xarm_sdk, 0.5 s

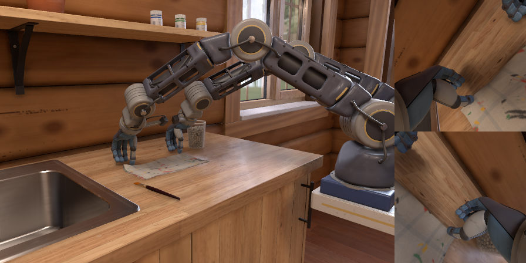R 751 315 23, 0 -1 -100, 100 -3 0, 32, tips 12 17 104, 18 62 105, 4 62 106, -10 62 102. L 756 499 22, 0 -1 -100, -100 4 0, 33, tips 13 -16 105, 18 -62 105, 3 -62 105, -11 -62 102. Camera -30 964 292, 70 -68 -20, -70 -72 0
right.set_servo_cartesian([751.0, 314.5, 23.1, 179.9, 0.3, 88.1])
right.set_gripper_position(341)
right.move_thumb(12.5, 16.9, 104.2)
right.move_index(17.7, 61.7, 105.4)
right.move_middle(3.5, 61.9, 105.6)
right.move_ring(-10.5, 62.2, 102.1)
left.set_servo_cartesian([756.0, 499.1, 22.3, 179.9, -0.6, -92.2])
left.set_gripper_position(347)
left.move_thumb(12.6, -16.4, 104.6)
left.move_index(17.8, -61.9, 105.1)
left.move_middle(3.5, -61.9, 105.1)
left.move_ring(-10.5, -62.2, 102.0)

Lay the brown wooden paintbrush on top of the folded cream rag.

right.set_servo_cartesian([766.2, 314.3, 72.3, 179.8, 0.3, 88.1])
right.set_gripper_position(349)
right.move_thumb(12.4, 16.9, 104.9)
right.move_index(17.5, 62.3, 105.6)
right.move_middle(3.6, 62.2, 105.5)
right.move_ring(-10.4, 62.3, 102.1)
left.set_servo_cartesian([771.9, 498.7, 71.6, 180.0, -0.5, -92.2])
left.set_gripper_position(350)
left.move_thumb(12.4, -16.2, 104.7)
left.move_index(17.8, -62.4, 105.7)
left.move_middle(3.4, -62.3, 105.1)
left.move_ring(-10.4, -62.4, 102.0)
